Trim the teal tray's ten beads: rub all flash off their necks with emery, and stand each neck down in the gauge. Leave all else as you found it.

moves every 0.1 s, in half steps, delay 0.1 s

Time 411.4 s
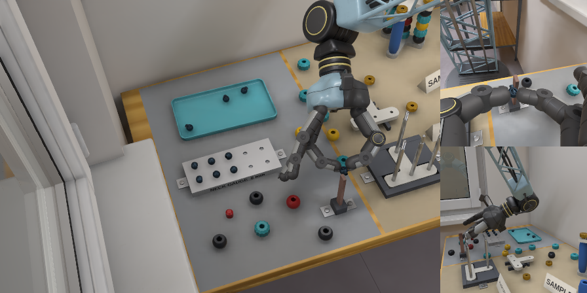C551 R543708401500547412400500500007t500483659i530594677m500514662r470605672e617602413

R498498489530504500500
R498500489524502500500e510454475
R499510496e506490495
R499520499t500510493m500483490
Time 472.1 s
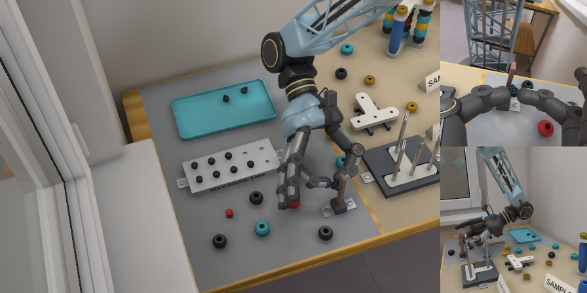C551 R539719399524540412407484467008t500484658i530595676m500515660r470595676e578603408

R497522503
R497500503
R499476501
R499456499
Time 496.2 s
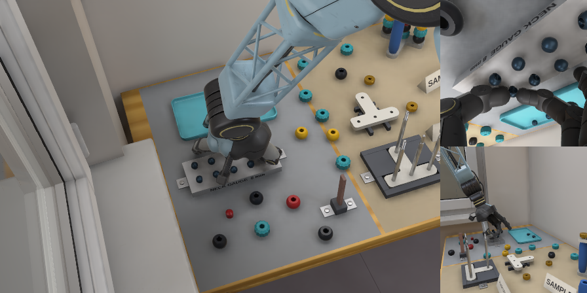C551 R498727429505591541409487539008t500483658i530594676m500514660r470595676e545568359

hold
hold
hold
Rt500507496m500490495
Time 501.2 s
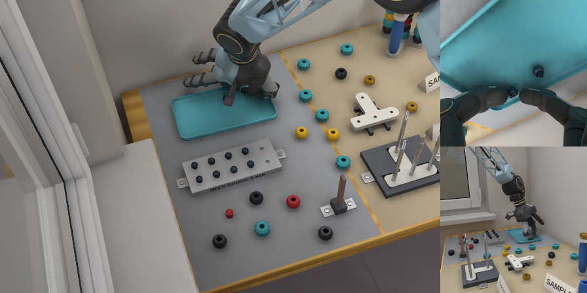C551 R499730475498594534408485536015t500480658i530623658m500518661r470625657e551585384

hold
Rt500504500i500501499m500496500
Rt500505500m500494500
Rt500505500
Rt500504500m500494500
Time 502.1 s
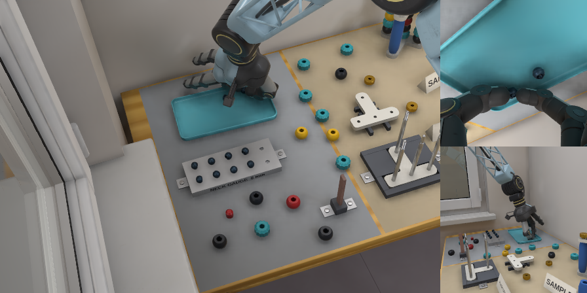C551 R499730475498594534408486536008t500482658i530622660m500513661r470621660e550585384

R501494501i500496503m500497498
R501484501i500497502r500495504
R500476500i500495504
R499476499i500494504
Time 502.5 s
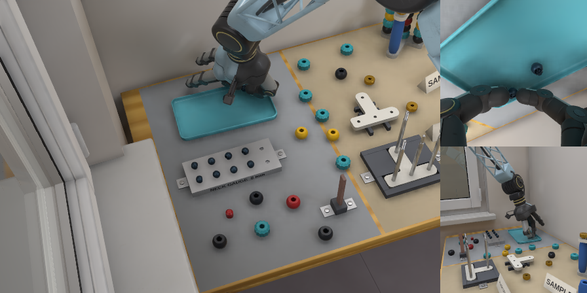C551 R499727475498594534408485536008t500482658i530617664m500513660r470615665e551584383

R500484500
hold
Ri500498501
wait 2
R503496476493508504500
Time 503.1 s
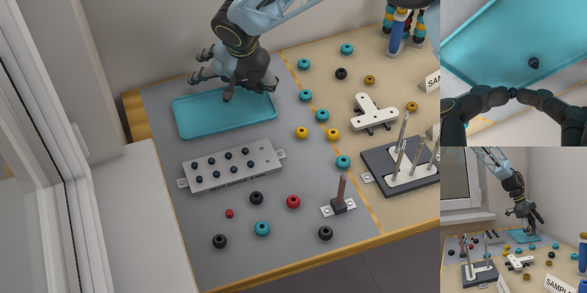C551 R499725475498594534408486536008t500482658i530610668m500513660r470614666e552583383

R507494451481516509500
R512492424472522517500
R516494407466528522500
R518494392462534526500
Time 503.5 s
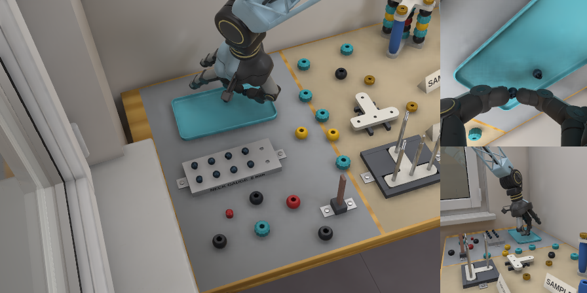C551 R500724465495597523413484547008t500482658i530610668m500513660r470614666e558579383

R519492386463534531500
R520492393467532532500
R518494403472528531500
R512502430476520524500e576492518
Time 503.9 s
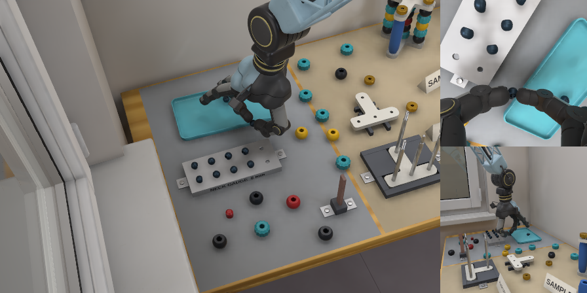C551 R504723442478597503431482570008t500482658i530610668m500513660r470614666e576571385

R508510455485512516500e550504520
R502510479492506510500
hold
R501500499
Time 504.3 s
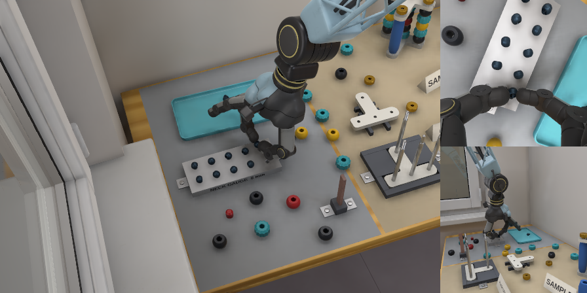C551 R505724431466594496441482579008t500482658i530610668m500513660r470614666e587570388

R500500500497500500500
R500500500
hold
hold
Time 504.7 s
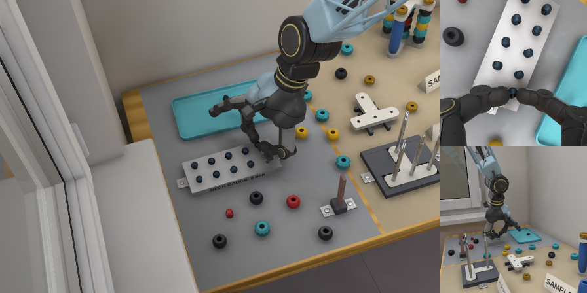C551 R505724431465594495441483579008t500482658i530610668m500513660r470614666e588571389

R500504500499502501500
R501508501497506503500
R501512501497508503500
R500510500497506503500
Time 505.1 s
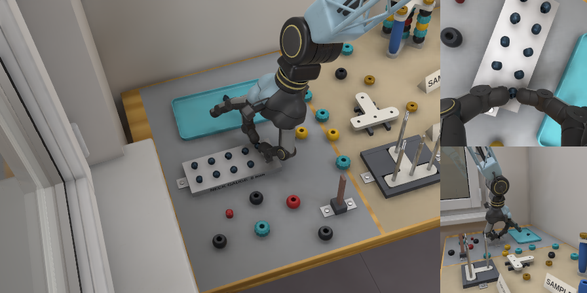C551 R506725431464593494444483581008t500482658i530610668m500513660r470614666e589572390

hold
hold
hold
Rt500501499m500499499
Rt500501500m500499500
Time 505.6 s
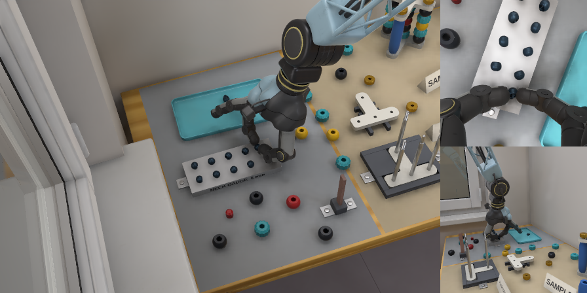C551 R505726431463593494445484582008t500482658i530610668m500513660r470614666e590573391

Rt500499500m500501500
hold
Rt500498500m500502500
Rt500497500i500504497m500504500r500503498
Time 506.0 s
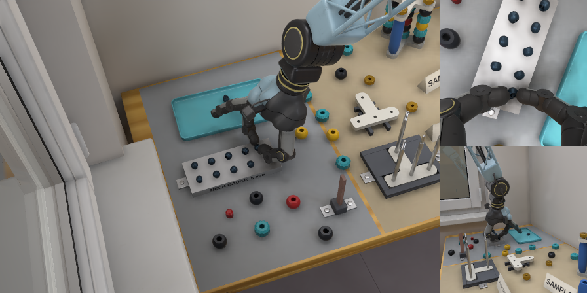C551 R505726431463593494445484582009t500482658i530610668m500514660r470614666e590573391

Rt500498500i500509494r500507495
Rt500499500i500511492r500508493
Ri500509493m500501500r500506495
Ri500506495r500505496
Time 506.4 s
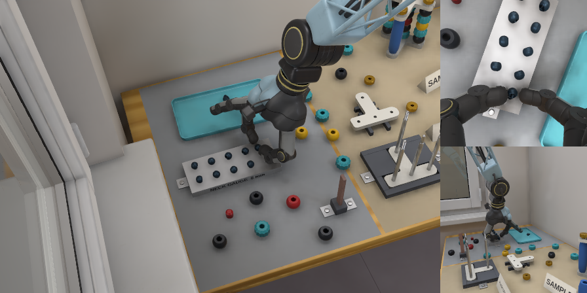C551 R505726431463593494445484582015t500480658i530618663m500518660r470618662e590573391

R500492500500496500500i500504497
R500476500499488501500i500503498r500504496
R501468501499470501500
R503478503499442501500r500504497
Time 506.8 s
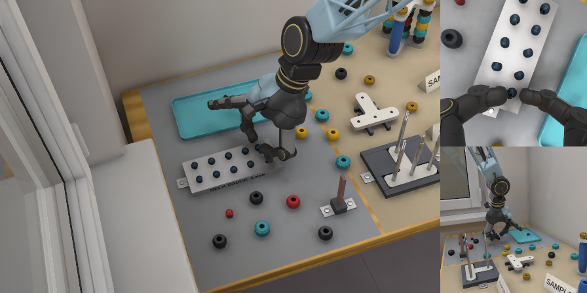C551 R505723431463593491440484578015t500480658i530625657m500518660r470622660e592572391

R499490501497420503500r500503497
R498496504494410503500r500504496
R498494504494406503500i500501499r500502498
R497496503496406501500r500501499
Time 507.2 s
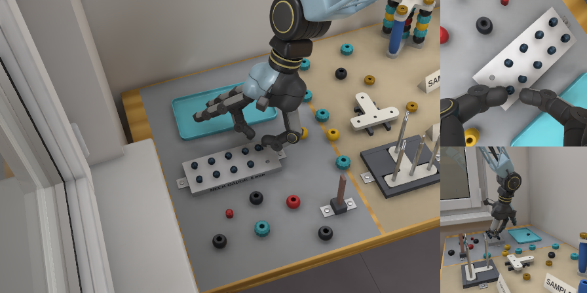C551 R506720431473592470407483532015t500480658i530624658m500518660r470624657e595583401

R497498500496406501500
R497498500494406500500
R496500501494406497500
R494504500494406497500i500502498
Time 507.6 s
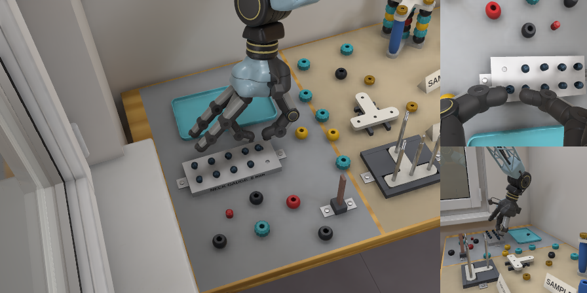C551 R506719431495591458405482473015t500480658i530623658m500518660r470625657e589593406

R494506497494404497500
R494508497496404496500
R493510495499406496500
R495512494500406494500
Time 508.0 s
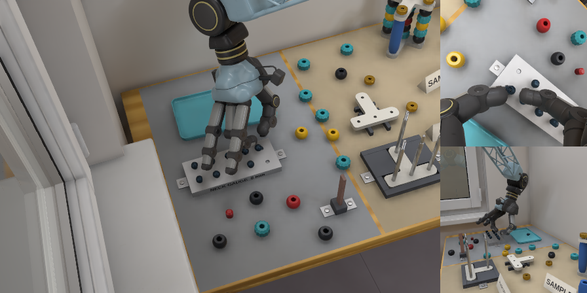C551 R506720431529589465453481414015t500480658i530623659m500518660r470625657e573603407

R496510496500408494500
R496508496500414494500
R496508496500426494500
R499506496502446496500
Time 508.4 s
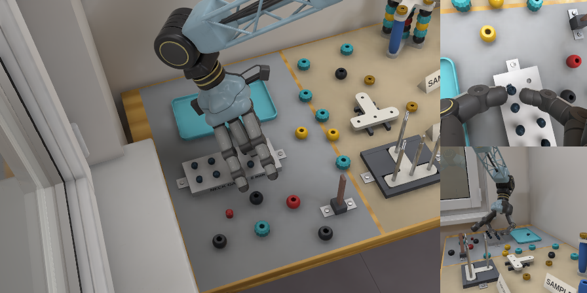C551 R505722431546588487507481402015t500480658i530623659m500518660r470625657e566602404

R497504497501466499500
hold
hold
hold
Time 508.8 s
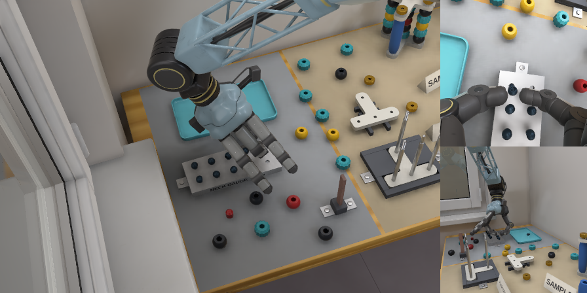C551 R505723431549587501534481408015t500480658i530623659m500518660r470625657e564600402

R504512499500494500500
R506522500500488500500
R503518500500490500500
hold
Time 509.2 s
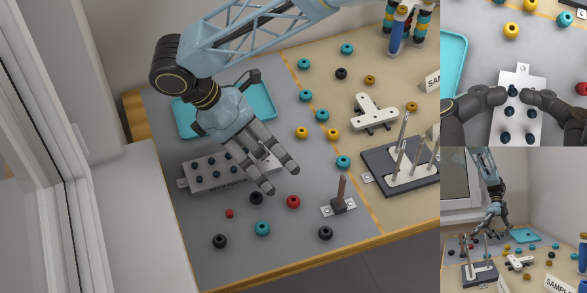C551 R506726431549587503538481409015t500480658i530623659m500518660r470625657e563601402

R501500499
hold
hold
R500500500
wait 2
R500500497501502499500
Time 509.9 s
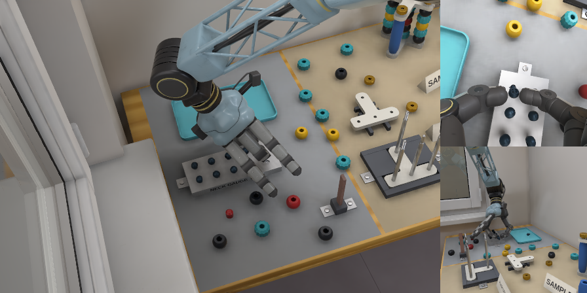C551 R506726431549587503539481410015t500480658i530623659m500518660r470625657e563601402

hold
R500500500500500500500
hold
hold
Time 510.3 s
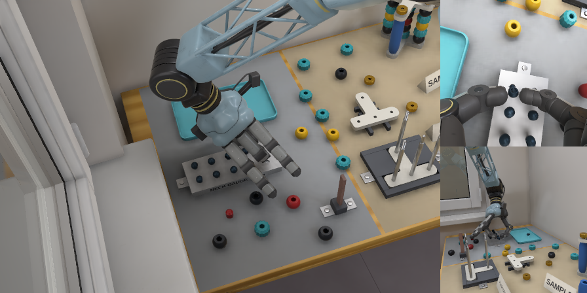C551 R506726431550587504539481410015t500480658i530623659m500518660r470625657e563601402

hold
Rt500502500i500502498m500498500
Rt500505500m500494500
hold
Rt500504500m500494500
Rt500500499m500498499
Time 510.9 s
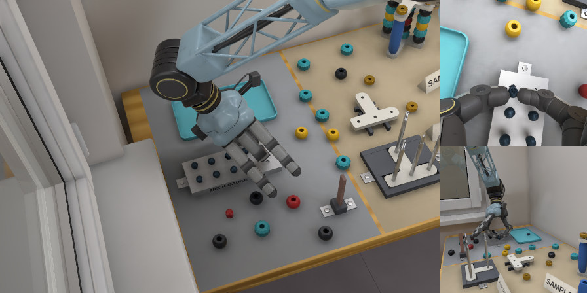C551 R506726431550587504539481410008t500483658i530622660m500514661r470625657e563601402

Rt500501498i500501499m500496497r500497503
Rt500502498i500497503m500495496r500493506
Rt500503498i500494505m500494497r500493506
R500498500t500504498i500493506m500495498r500492506
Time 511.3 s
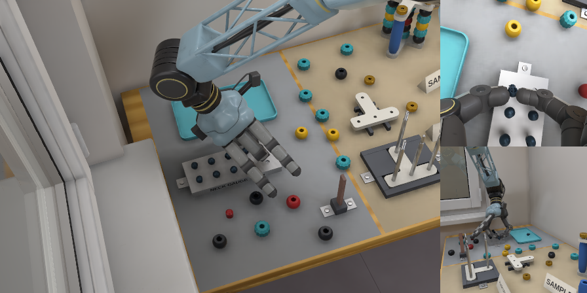C551 R506726431550587504539481410008t500482658i530621661m500513660r470622659e563601402

R500484500i500493505r500492506
R500472500r500492506e509488498
R501476499i500497502r500492505
Rr500492505
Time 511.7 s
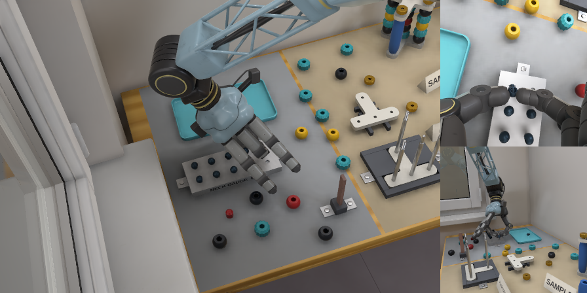C551 R506723431550587504539482410008t500482658i530609670m500513660r470612667e564599401

Rr500493504
Rr500493504
hold
hold
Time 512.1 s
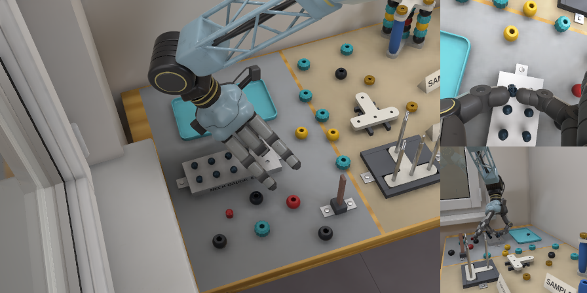C551 R506722431550587504539481410008t500482658i530607671m500513660r470604672e564599401

R506488492503512494500t500506497i500504497m500491496r500499500
R516478482505526488500t500509495m500486493r500499500
R530474470505546479500t500510494i500503498m500485491r500497501
R542478460504562472500t500511494i500502499m500484491r500496502
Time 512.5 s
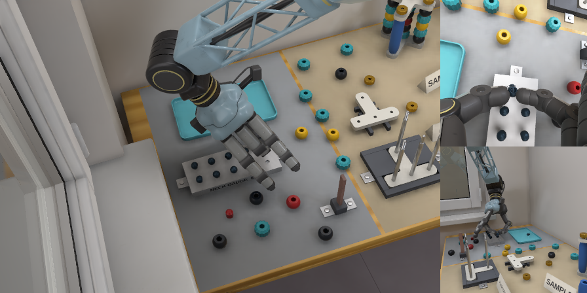C551 R507720429553585501530482406008t500482658i530607671m500513661r470601673e563598400

R549478456502572466500r500496502
R553476452498576464500i500501499r500496502
R553476452492578464500e520528525
R556476452485580465500
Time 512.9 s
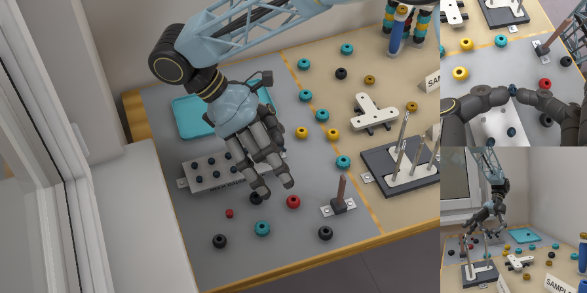C551 R517715419564572472477483404008t500483658i530608670m500513661r470597675e561600401

R558478453479580468500i500496502
R558478453473580470500
R556478455472576474500i500495503r500499501
R553482460473568482500i500495503
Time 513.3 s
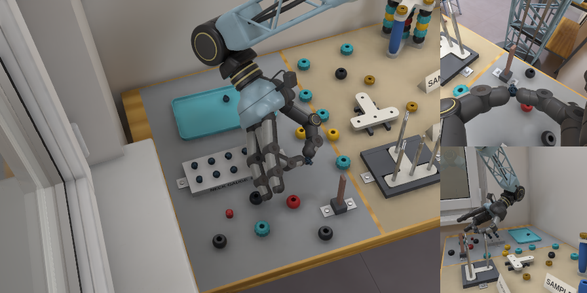C551 R530709406546548425421484441008t500483659i530605672m500513661r470595676e577604409

R544494465481546491500
R534508475489524497500
R518508484
R507504496499504499500
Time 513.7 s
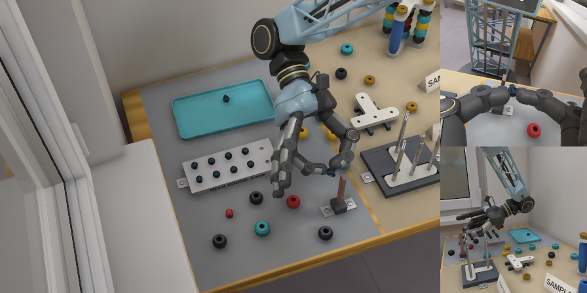C551 R538708399525536410407484468008t500483659i530601674m500513661r470595676e588603411

hold
hold
hold
R503498497514492506500
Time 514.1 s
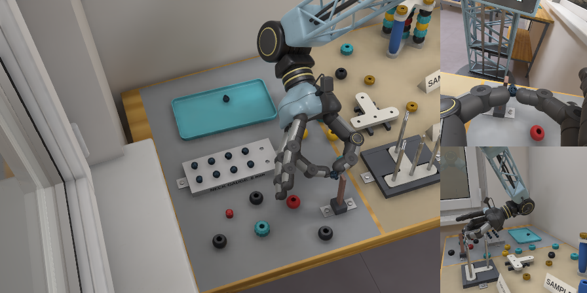C551 R538708399524536410406485469008t500483659i530601674m500513661r470595677e588603411

R506498495525488510500
R506502492521492508500
R504516496
R503530500
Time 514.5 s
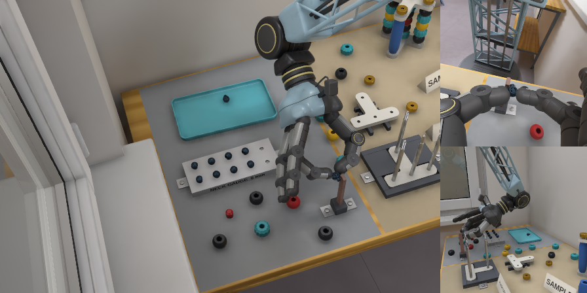C551 R539709398527548416409485462008t500483658i530601674m500513661r470595677e588596407

R503540500
R503544500
R503544500
R500536500
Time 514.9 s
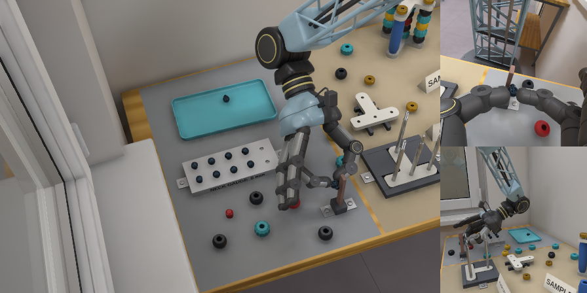C551 R539717398527548417409484461008t500483658i530601674m500514661r470595677e587602410

R497522503
R497498503
R499476501
R500456500
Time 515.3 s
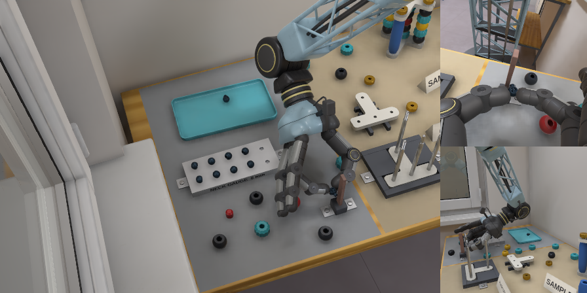C551 R539720399527548417409484462007t500483658i530601674m500514661r470595677e586603411

R501446499
R501450499
R503464497
R503488497
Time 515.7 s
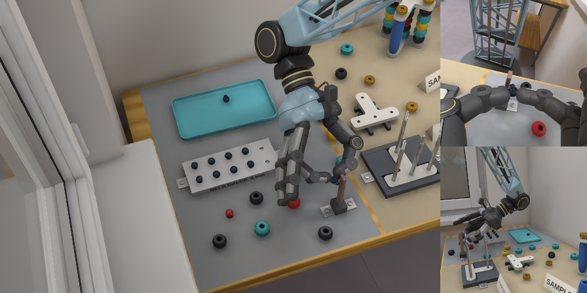C551 R539711398527549417409485461007t500483658i530601674m500513661r470595677e588597408

R503510497
R503530497
R503542500
R503546500
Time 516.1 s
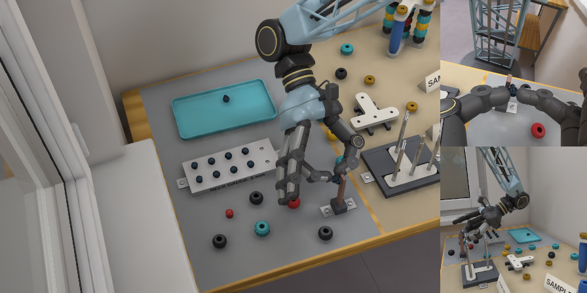C551 R539711398527548417409484462008t500483658i530601674m500514661r470595677e588597408

R503544500
R500536500
R497524503
R497500503
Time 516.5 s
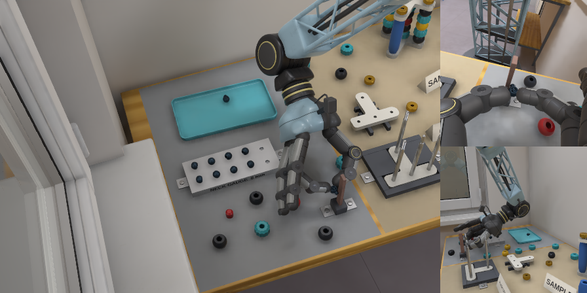C551 R539721398527548416409484462007t500483658i530601674m500514661r470595677e586604411

R499476501
R500456500
R500448500
R500452500
